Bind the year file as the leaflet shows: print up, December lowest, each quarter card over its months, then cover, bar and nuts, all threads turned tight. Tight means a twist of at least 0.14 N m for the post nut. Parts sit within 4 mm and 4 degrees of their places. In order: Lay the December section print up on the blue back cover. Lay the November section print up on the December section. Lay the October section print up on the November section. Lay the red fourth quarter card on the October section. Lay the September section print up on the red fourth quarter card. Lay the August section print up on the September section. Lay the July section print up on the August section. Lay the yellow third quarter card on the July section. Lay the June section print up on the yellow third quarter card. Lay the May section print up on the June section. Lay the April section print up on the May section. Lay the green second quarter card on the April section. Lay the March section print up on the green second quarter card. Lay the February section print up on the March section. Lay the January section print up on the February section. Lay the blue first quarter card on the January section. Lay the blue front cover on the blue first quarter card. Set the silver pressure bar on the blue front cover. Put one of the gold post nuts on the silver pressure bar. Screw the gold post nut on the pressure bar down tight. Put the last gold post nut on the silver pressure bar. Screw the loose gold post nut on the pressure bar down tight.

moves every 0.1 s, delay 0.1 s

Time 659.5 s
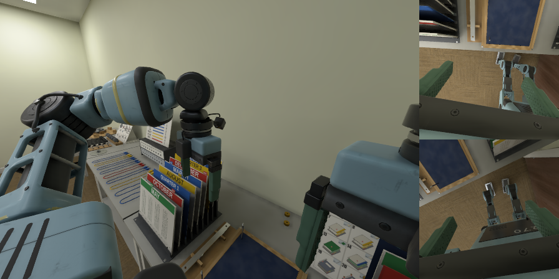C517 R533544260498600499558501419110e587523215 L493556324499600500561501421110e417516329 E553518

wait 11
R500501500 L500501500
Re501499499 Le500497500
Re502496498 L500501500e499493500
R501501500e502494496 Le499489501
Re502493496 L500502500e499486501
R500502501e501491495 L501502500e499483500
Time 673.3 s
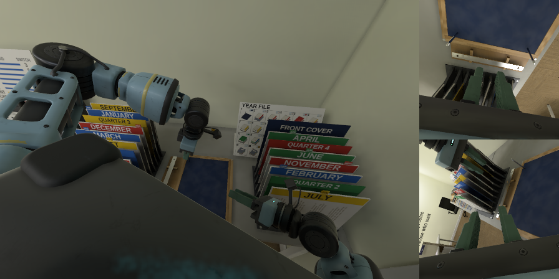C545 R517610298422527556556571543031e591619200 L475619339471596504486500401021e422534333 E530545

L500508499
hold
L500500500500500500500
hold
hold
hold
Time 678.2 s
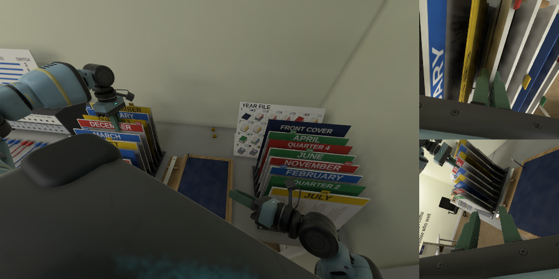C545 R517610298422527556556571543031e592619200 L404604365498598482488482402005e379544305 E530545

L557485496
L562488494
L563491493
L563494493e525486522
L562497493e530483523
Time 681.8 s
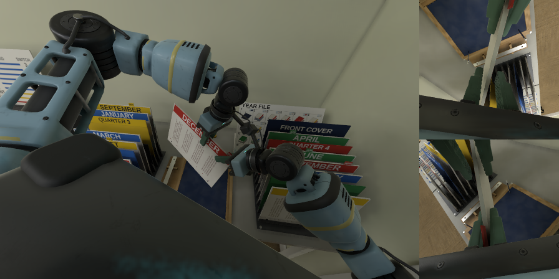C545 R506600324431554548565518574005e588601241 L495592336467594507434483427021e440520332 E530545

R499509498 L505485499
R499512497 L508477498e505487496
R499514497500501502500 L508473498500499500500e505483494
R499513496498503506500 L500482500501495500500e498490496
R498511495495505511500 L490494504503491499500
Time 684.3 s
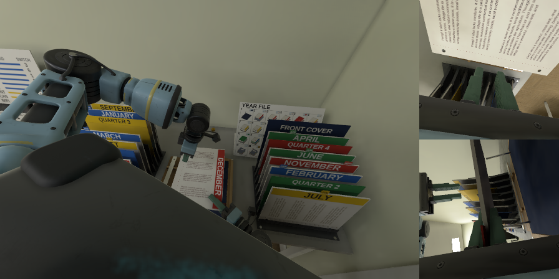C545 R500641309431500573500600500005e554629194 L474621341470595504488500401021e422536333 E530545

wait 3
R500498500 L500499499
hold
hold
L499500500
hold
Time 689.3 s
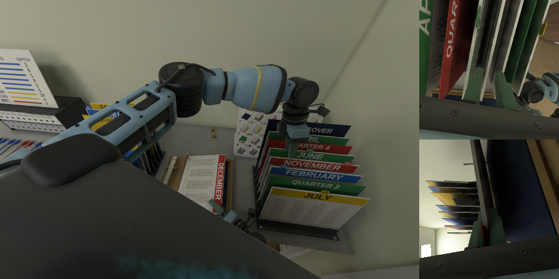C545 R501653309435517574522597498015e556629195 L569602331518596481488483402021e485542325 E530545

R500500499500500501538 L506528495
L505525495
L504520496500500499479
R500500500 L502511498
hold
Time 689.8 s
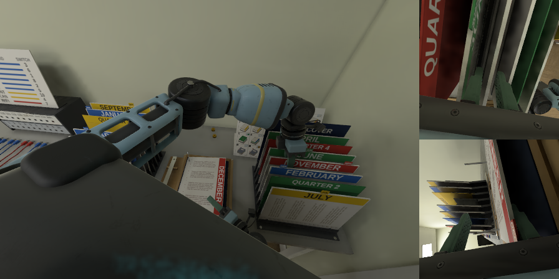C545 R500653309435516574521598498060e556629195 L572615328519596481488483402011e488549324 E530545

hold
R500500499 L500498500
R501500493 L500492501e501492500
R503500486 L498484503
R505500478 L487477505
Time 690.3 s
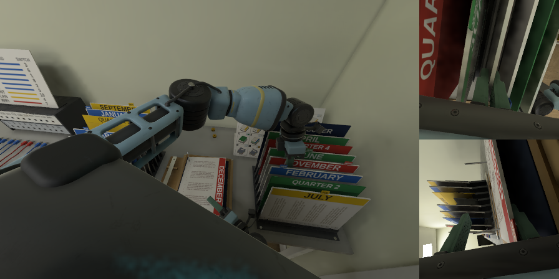C545 R501653307435516574522598498060e557629192 L572613329518596481488483402005e488546324 E530545

R507499473500500500496 L473475508
R506497473500500501500 L458474511
R505493475501499503471 L447475512e446480521
R505481480503499505500 L442479512500500500500e441481517
R506469487505499506500 L440482511e440486512
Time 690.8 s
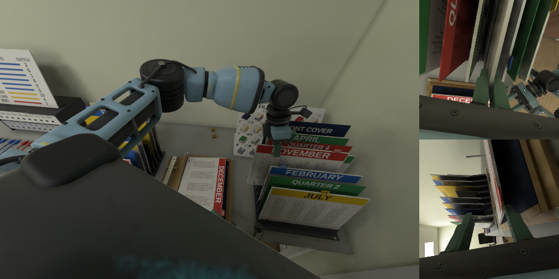C545 R504651294434514573519598499035e560628179 L552601333519596481488483402005e464537333 E530545

R508468497508498498500 L439488510e439491508
R509473505512498488500 L438493510e439495504
R510476509514499484500 L437498510e438499499
R510475510514499483500 L437498510e439501494
R511475509514499482500 L437498509e440503490
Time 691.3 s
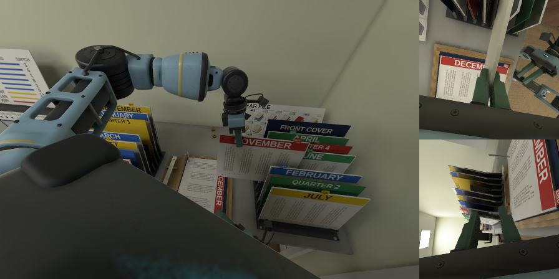C545 R509636295433509574532593518030e567627180 L518596338519596481488483402005e430534334 E530545

R511477508513499482500e515499510 L438500509501501501500e444504487
R510476509513499483500 L447496511502506503500e458501487
R511474510514498482500 L456490514503512505500e474498490
R511475510513497482500 L468488515503518507500e490494495
R510474511511496482500 L476486516504522509500
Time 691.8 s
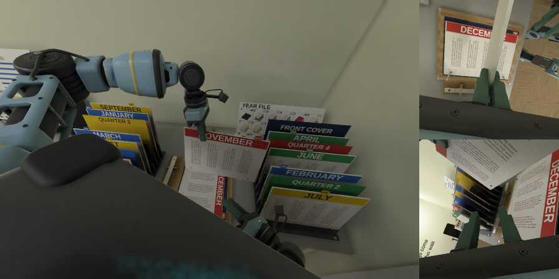C545 R515622299435513575560569541030e575626186 L489594343511598481477484404005e412534329 E530545

R508469513509494481500 L481483517505523509500
R507468513507492480500 L482483518505523509500
R506465515504489479500 L483485517504522509500
R505464516501487479500 L485487514504519508500
R504462517498486479500 L490490510503513505500
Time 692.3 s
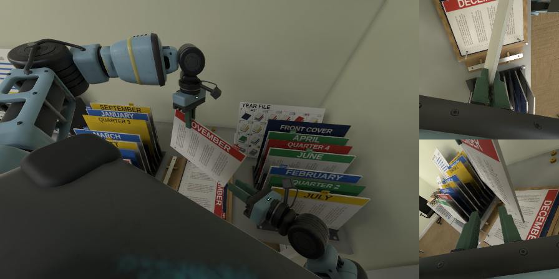C545 R519605307431528567572537559030e587619209 L479586352487599489442484420005e415530330 E530545

R502464516496486480500 L494494506501508503500
R499472515497487483500
R495482515498490487500
R487498514498495492500
R480510514499498497500
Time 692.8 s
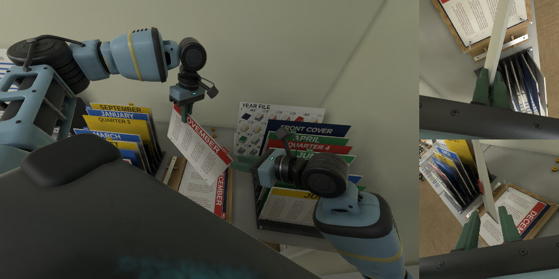C545 R518590315431553549566518573030e592603235 L476584354482598493434482427005e416529330 E530545

R477516515
R478516514
R482514512
R487510509500501500470
R493505504
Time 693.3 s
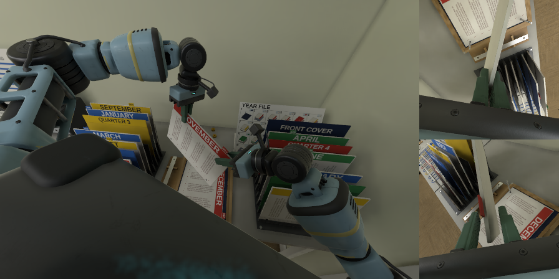C545 R507598323431554548565518574030e584604240 L476584354482598493435482426005e416529330 E530545

R498502501
hold
hold
L500499500
hold
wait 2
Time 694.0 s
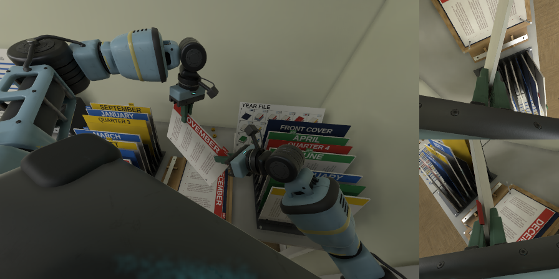C545 R506599323432554549566517573005e583605240 L476584354482598493435482426005e416529330 E530545

hold
R500501499 L500499500500501499500
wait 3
L500499500500500500516
hold
hold
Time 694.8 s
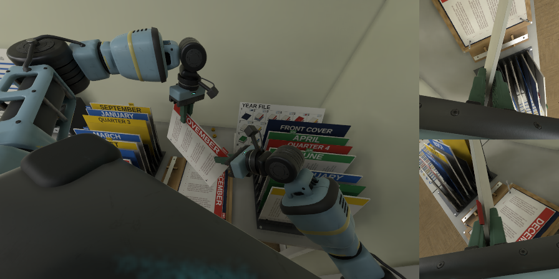C545 R506600323432555548566518573005e583605240 L476584354481598493435482426021e416529330 E530545

hold
R499501500 L501496500
R499505499 L503488501
R499510498 L504479501e505488499
R500512497 L505471501
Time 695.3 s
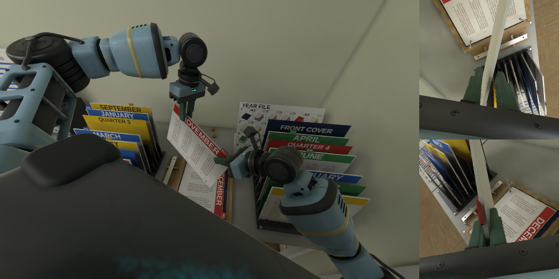C545 R505602323432555548566518573005e583606239 L477579354482598493434483426021e417527330 E530545

R499512497500500503500 L504477499501497500500
R499511496498502506500 L500494496503493501500
R499511495496505510500 L496510493505490503500
R498511494493507515500 L494518491505489503500
R498512493491508519500 L494522490505488502500
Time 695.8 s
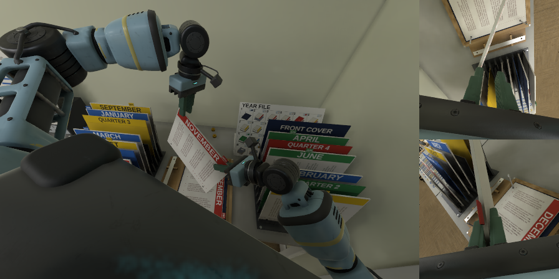C545 R505609320427548549567532567005e581612231 L477577352479598496445485418021e416525329 E530545

R498512493490509521500e485521473 L494522490505488502500
R498512493489509521500e483520473 L494522490505488502500
R498512493489509521500 L494522490505489502500
R498512493490509521500 L494522491505489503500
R498512493490509521500 L494522491504489503500e499503500
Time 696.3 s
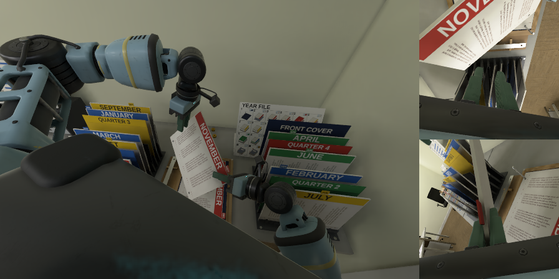C545 R504616317421529555557569545005e573622217 L474589346475597501466492406021e414529329 E530545

R499512493489509521500 L495522491504490502500
R500512493489509521500 L497522493504492501500
R499513493490509521500 L498525493502493501500
R499512493490509521500 L500526494502494501500
R499513493490509521500 L501526495502495501500
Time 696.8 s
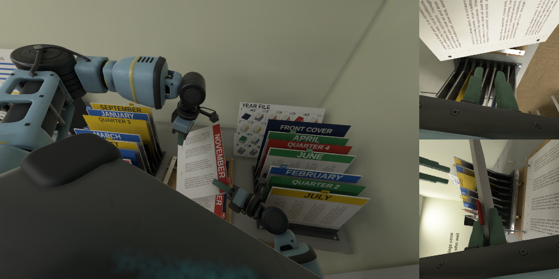C545 R504623313424511564530593520005e562627203 L472602343471596503481497402021e414533330 E530545

R499517493490509520500 L502526496501496501500
R498523493491508518500 L502527496501497501500
R496530494493506514500 L503527497502498500500e508508504
R495530495496504510500e486501492 L502525497501498500500e508507503
R496523496498502506500e494500497 L502521497501498500500
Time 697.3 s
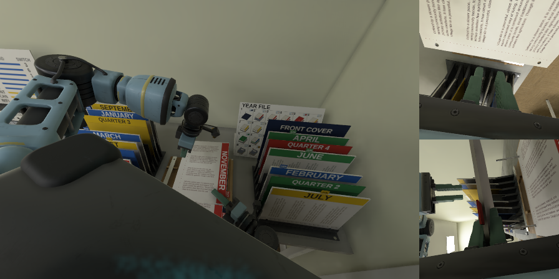C545 R502637310432500573502600502005e552629193 L473617341469595503487499401021e419538332 E530545

R498513498499501503500e499500500 L502513498501498500500
R499506499 L501506499
L500501500
hold
hold
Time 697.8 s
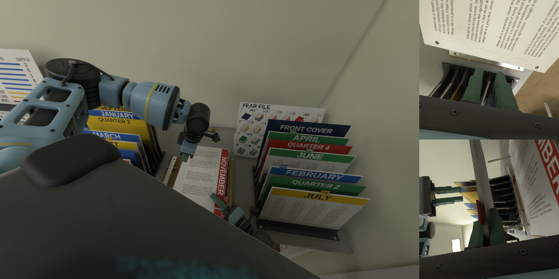C545 R502640309433500574500600500005e552629193 L473620340469595504488500401021e420540333 E530545

hold
R499499498501498500500
R498499497501497500500 L500500500
R498498498501498501500
hold
hold
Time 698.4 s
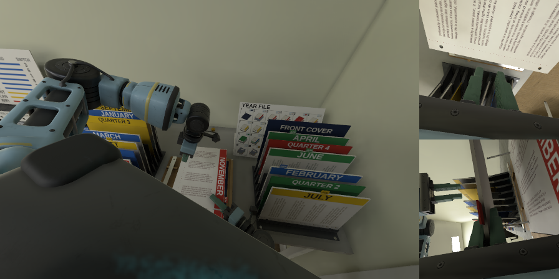C545 R501640309430500572500600500005e553629194 L473620340469595504488500401021e420540333 E530545

hold
R500499500
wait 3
R499500500
R499502500501501500500
R499505500
R500507500e500500501
R500507500e501500502
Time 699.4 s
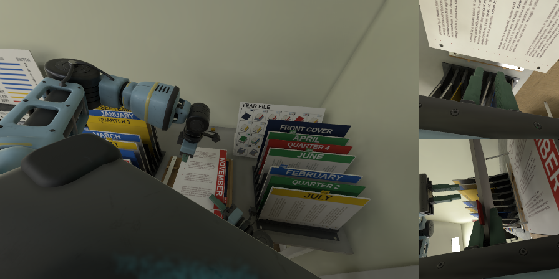C545 R501642309431500572500600500005e552629194 L473620340469595504488500401021e420540333 E530545

R501509500e499500501 L499500500
R500510500501500497500 L495497499499500499500
R500512500500500494500 L488493497498500497500
R499512500500500492500 L477488495497500495500
R499512500500500491500 L467483493495499494500
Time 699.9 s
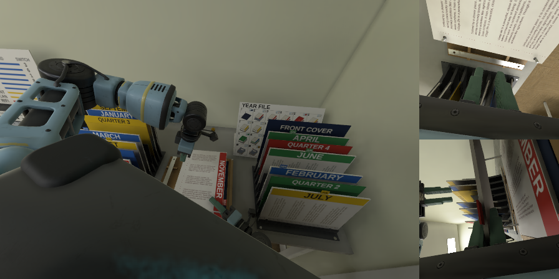C545 R501648308431505572506600499005e553629195 L470618339472596502488499401021e411539329 E530545

R498511500500500491500 L462479492494499493500
R498508500500500492500 L459478491494499492500
R498505500500500494500 L458478491494499492500
R499502500501500496500 L458478492494499492500
L457479492494499493500
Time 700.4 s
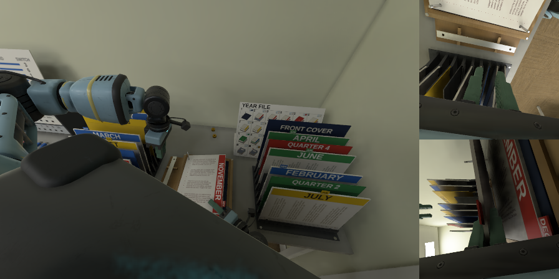C545 R500653309433517572521598497005e556628196 L449607334487599491489490401021e383542310 E530545

L456481493495499494500
L454486497496500496500
L453491500497500497500
L452496503e482516467
L451499505e487515470
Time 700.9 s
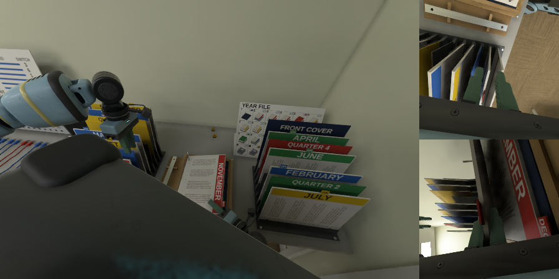C545 R500654309433517572522597498005e556628196 L424599332498599483488483402021e368551288 E530545

L451501507
L453502507
L458507505e494498482
L468512503e494492484
L481513501e497492492
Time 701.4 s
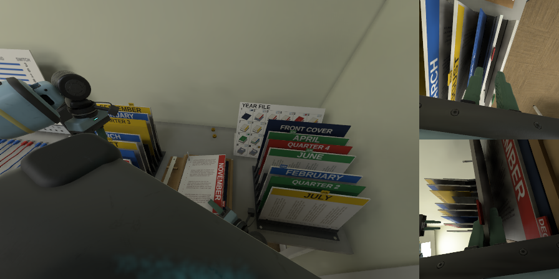C545 R500654309433517572522597497005e557628196 L399602334498599483488483402021e364552276 E530545

L493512499e499499496
L498507499500500500500e500500499
hold
hold
hold
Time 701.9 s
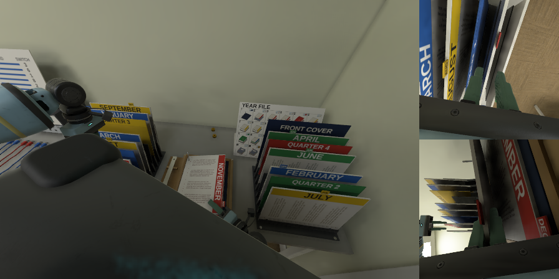C545 R500654309433517572522597498005e557628196 L396605334498598483488483402021e363552275 E530545

R500499500501500501540 L500508499
R500499500501500501540 L500517497
R500500499501500500540 L500525495
R499500499500500500531 L500528495
L500526495e500504498
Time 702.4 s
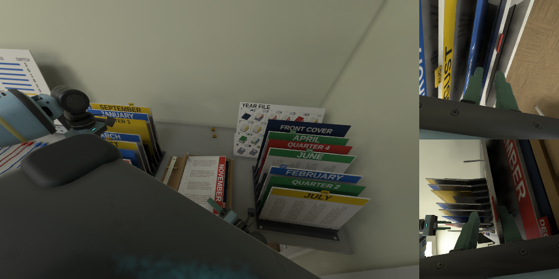C545 R500654309433516572522598498047e556628196 L396614332498598483488483402021e363551274 E530545

L500520496500500500479
L500510498
hold
hold
R501500499
